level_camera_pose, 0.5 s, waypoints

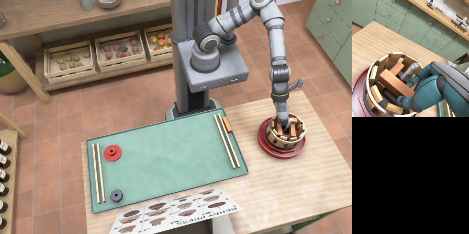R 386 1003 580, 22 97 12, -7 14 -99, 12, tips 14 21 104, 13 54 105, 6 38 53. Base. Camera 1128, -5 85 52, 100 5 0
R597751395522597512493514401012t500500500i500500500m500500500 B500500500

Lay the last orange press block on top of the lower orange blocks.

R597728395522597512493514401012t498501500i499503500m499499510
